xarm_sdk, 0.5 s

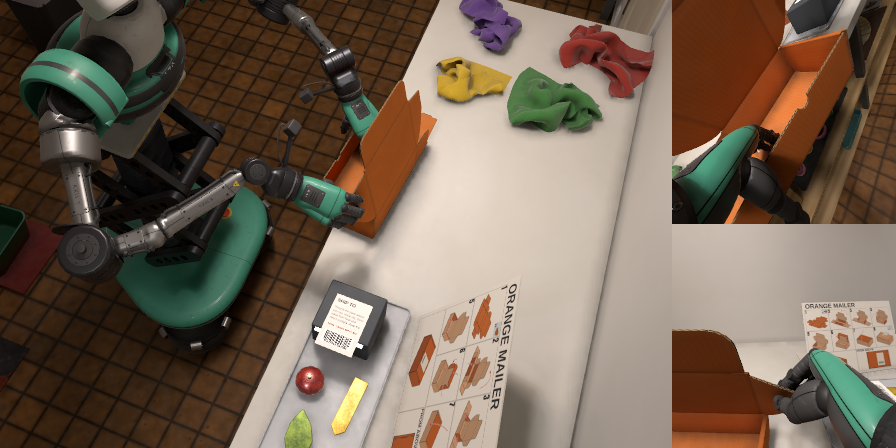R 606 -141 972, 43 52 -74, 89 -40 24, 0, tips 15 37 124, 21 50 125, 4 53 125, -13 54 122, -28 49 109. L 530 115 819, -2 8 -100, -83 56 6, 96, tips 15 12 123, 21 -106 124, 3 -114 123, -12 -107 122, -28 -104 102. Base. Camera 819 -864 2073, -18 51 -84, 94 34 0
right.set_servo_cartesian([606.3, -141.3, 972.5, 162.3, -38.9, 77.3])
right.set_gripper_position(0)
right.move_thumb(15.0, 37.3, 124.2)
right.move_index(21.3, 49.9, 125.4)
right.move_middle(3.9, 53.3, 124.6)
right.move_ring(-12.8, 53.6, 121.7)
right.move_little(-27.9, 49.3, 109.3)
left.set_servo_cartesian([529.6, 114.9, 818.8, 176.3, 3.0, -124.1])
left.set_gripper_position(850)
left.move_thumb(14.8, 11.9, 123.1)
left.move_index(21.0, -106.2, 124.0)
left.move_middle(3.4, -113.7, 123.5)
left.move_ring(-12.5, -106.9, 121.5)
left.move_little(-27.9, -104.4, 102.2)
base.move(0.0, 0.0, 0.0)

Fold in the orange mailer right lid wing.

right.set_servo_cartesian([590.1, -129.5, 967.5, 166.8, -47.4, 57.6])
right.set_gripper_position(2)
right.move_thumb(16.1, 49.7, 119.9)
right.move_index(20.3, 45.7, 124.0)
right.move_middle(3.9, 53.2, 124.6)
right.move_ring(-12.5, 51.4, 120.8)
right.move_little(-27.8, 49.3, 109.3)
left.set_servo_cartesian([524.4, 117.3, 804.5, 172.5, 2.4, -124.4])
left.set_gripper_position(787)
left.move_thumb(15.5, 11.3, 123.2)
left.move_index(21.0, -105.4, 123.9)
left.move_middle(5.7, -84.3, 127.6)
left.move_ring(-12.5, -107.1, 121.5)
left.move_little(-28.1, -103.8, 102.6)
base.move(-0.2, 0.0, 0.0)
